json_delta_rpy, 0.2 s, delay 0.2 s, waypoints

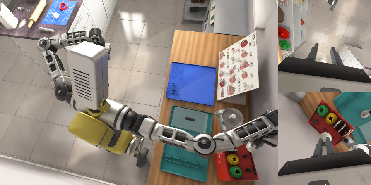R 205 -743 1164, -28 -13 -95, 15 97 -18, 12. L 389 204 1125, 0 0 -100, -27 96 0, 40. Base. Camera -113 -379 2076, 34 25 -90, 43 -90 -9

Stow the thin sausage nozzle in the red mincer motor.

{"right": {"position": {"x": 16.3, "y": 3.3, "z": -13.8}, "rotation": {"roll": 5.4, "pitch": -1.5, "yaw": 3.9}, "grip": 0.00}, "left": {"position": {"x": -0.1, "y": 0.0, "z": -0.1}, "rotation": {"roll": 0.1, "pitch": -0.1, "yaw": 0.1}}, "base": {"forward": -0.1, "left": 0.0, "turn_left": 0.0}}
